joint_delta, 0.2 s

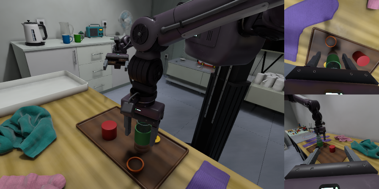R joints -4 64 -15 111 -30 34 -136, 462 -148 193, 33 93 -14, 94 -34 0, 85. L joints 110 41 -128 103 -63 9 11, 474 214 100, 0 0 -100, 66 -75 0, 72. Torso joints 701. Base. Camera 622 545 427, -36 -81 -46, -93 37 7

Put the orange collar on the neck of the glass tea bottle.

R501499497498500500497500 L463508505454506491320500 T502 B500500500
